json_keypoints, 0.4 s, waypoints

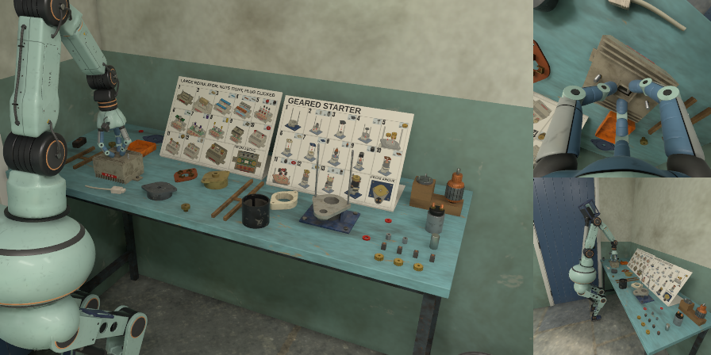R 307 34 86, 0 -11 -99, 0 99 -11, 22, tips 0 -17 144, 17 10 146, -18 10 146. Base. Camera -931 -1087 783, 81 38 -44, 43 -90 1
{"arm": {"points": [306.9, 47.1, 205.2, 307.3, 13.5, 88.2, 307.2, 55.2, 83.7], "thumb": [0.0, -16.8, 144.2], "index": [17.0, 10.0, 145.7], "middle": [-17.8, 9.9, 145.8]}, "base": [0.0, 0.0, 0.000]}

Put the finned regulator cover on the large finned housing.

{"arm": {"points": [306.8, 47.0, 205.8, 307.0, 8.7, 89.2, 306.9, 59.4, 83.7], "thumb": [0.0, -22.7, 145.2], "index": [20.8, 12.6, 146.0], "middle": [-21.6, 12.4, 146.1]}, "base": [-0.1, -0.2, 0.000]}
